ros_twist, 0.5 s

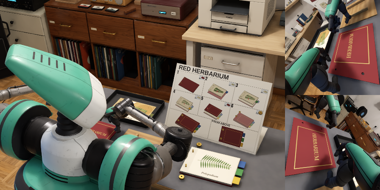R 500 207 35, 6 9 -99, 52 85 10, 30, tips 16 16 107, 16 78 107, 6 44 75, -10 40 66, -22 39 60. L 489 396 35, 6 -8 -100, -62 78 -10, 30, tips 16 -16 107, 16 -78 107, 6 -44 74, -10 -40 66, -22 -39 59. Base. Camera -571 -680 1131, 69 46 -56, 52 -85 -7

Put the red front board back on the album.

right_twist: {linear: {x: -0.006, y: 0.005, z: -0.038}, angular: {x: -0.01, y: 0.02, z: -0.04}}
right_gripper: {position: 0.029}
right_thumb: {thumb_x: 0.000, thumb_y: 0.000, thumb_z: 0.000}
right_index: {index_x: 0.000, index_y: 0.000, index_z: 0.000}
right_middle: {middle_x: 0.000, middle_y: 0.000, middle_z: 0.000}
right_ring: {ring_x: 0.000, ring_y: 0.000, ring_z: 0.000}
right_little: {little_x: 0.000, little_y: 0.000, little_z: 0.000}
left_twist: {linear: {x: -0.004, y: 0.001, z: -0.038}, angular: {x: 0.00, y: 0.00, z: 0.00}}
left_gripper: {position: 0.030}
left_thumb: {thumb_x: 0.000, thumb_y: 0.000, thumb_z: 0.000}
left_index: {index_x: 0.000, index_y: 0.000, index_z: 0.000}
left_middle: {middle_x: 0.000, middle_y: 0.000, middle_z: 0.000}
left_ring: {ring_x: 0.000, ring_y: 0.000, ring_z: 0.000}
left_little: {little_x: 0.000, little_y: 0.000, little_z: 0.000}
cmd_vel: {linear: {x: 0.000, y: 0.000}, angular: {z: 0.000}}
